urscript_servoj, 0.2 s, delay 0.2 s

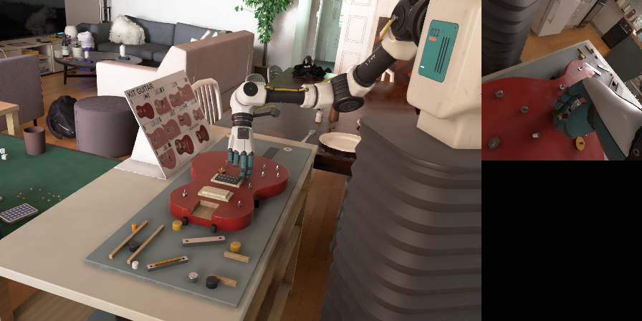R joints 0 44 92 80 -86 -82, 342 -377 69, -1 -1 -100, 14 99 -1, 10, tips 15 35 123, 24 60 125, 6 60 125, -10 40 60, -21 40 54. Torso joints 444. Base. Camera 611 739 604, -20 -90 -40, -98 18 9
servoj([-0.0035, 0.7747, 1.5976, 1.4008, -1.4973, -1.4320])
rq_move(228)
set_thumb([0.015, 0.035, 0.123])
set_index([0.024, 0.060, 0.125])
set_middle([0.006, 0.060, 0.125])
set_ring([-0.010, 0.040, 0.060])
set_little([-0.021, 0.040, 0.054])
set_torso([0.444])
set_base([0.000, 0.000, 0.0000])

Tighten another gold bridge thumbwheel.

servoj([-0.3602, 0.9014, 1.8731, 1.1712, -0.8440, -0.5771])
rq_move(255)
set_thumb([0.016, 0.039, 0.123])
set_index([0.023, 0.057, 0.124])
set_middle([0.007, 0.056, 0.123])
set_ring([-0.010, 0.041, 0.059])
set_base([0.000, 0.000, 0.0004])
